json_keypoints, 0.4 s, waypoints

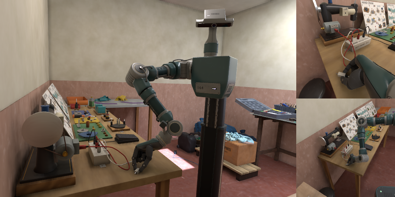R 539 -71 836, 57 15 -81, 24 -97 -1, 2, tips 15 34 124, 16 59 125, 7 45 63, -10 43 56, -22 41 51. Base. Camera 1064 392 1203, -77 -63 -12, -64 77 4
{"arm": {"points": [469.9, -88.3, 932.3, 536.0, -60.0, 835.6, 541.4, -81.6, 835.4], "thumb": [15.3, 34.5, 123.6], "index": [16.2, 58.6, 124.7], "middle": [6.9, 44.9, 63.1], "ring": [-10.0, 42.7, 56.0], "little": [-21.8, 41.5, 51.1]}, "base": [0.0, 0.0, 0.000]}

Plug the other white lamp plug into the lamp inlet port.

{"arm": {"points": [470.0, -88.7, 962.7, 536.4, -61.4, 866.0, 541.2, -80.8, 865.8], "thumb": [16.3, 45.4, 120.8], "index": [17.9, 47.4, 121.7], "middle": [6.9, 45.0, 63.2], "ring": [-10.0, 43.3, 55.8], "little": [-21.2, 40.7, 51.3]}}
